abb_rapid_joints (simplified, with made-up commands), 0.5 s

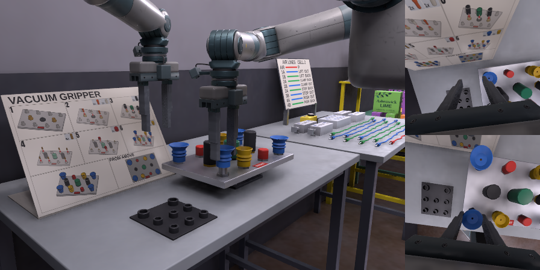R joints 78 -7 -97 104 -103 88 -68, 388 168 122, 0 -1 -100, 0 -100 1, 53. L joints 95 44 -106 110 89 -77 66, 568 232 177, 0 0 -100, 1 -100 0, 59. Torso joints 820. Base. Camera -118 797 340, 66 -72 -21, -74 -68 0
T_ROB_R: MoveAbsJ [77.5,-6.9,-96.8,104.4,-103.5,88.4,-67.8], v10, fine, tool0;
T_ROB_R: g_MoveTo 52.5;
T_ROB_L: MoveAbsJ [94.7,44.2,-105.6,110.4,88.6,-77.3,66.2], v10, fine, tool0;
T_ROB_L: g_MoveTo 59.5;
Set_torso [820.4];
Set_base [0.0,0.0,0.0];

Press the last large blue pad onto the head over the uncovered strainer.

T_ROB_R: MoveAbsJ [76.5,-7.0,-97.8,103.6,-104.7,87.6,-68.2], v20, fine, tool0;
T_ROB_R: g_MoveTo 42.7;
